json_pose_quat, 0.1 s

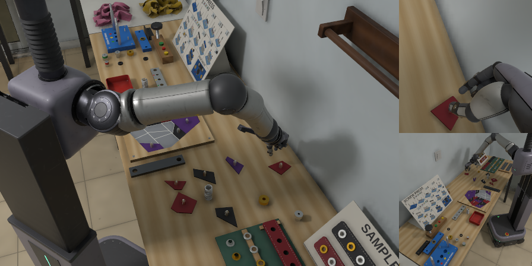R 469 -447 62, 0 1 -100, 98 -18 0, 9, tips 12 24 105, 13 54 105, 6 37 62, -8 34 55. Base. Camera -439 -725 1002, 62 39 -68, 52 -85 -1
{"arm": {"position": [0.469, -0.447, 0.062], "rotation": [0.002, -0.767, -0.642, -0.004], "gripper": 0.009, "thumb": [0.012, 0.024, 0.105], "index": [0.013, 0.054, 0.105], "middle": [0.006, 0.037, 0.062], "ring": [-0.008, 0.034, 0.055]}, "base": [0.000, 0.000, 0.000]}

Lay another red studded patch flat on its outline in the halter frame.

{"arm": {"position": [0.472, -0.479, 0.042], "rotation": [0.002, -0.822, -0.569, -0.004], "gripper": 0.008, "middle": [0.005, 0.036, 0.061], "ring": [-0.008, 0.034, 0.056]}}
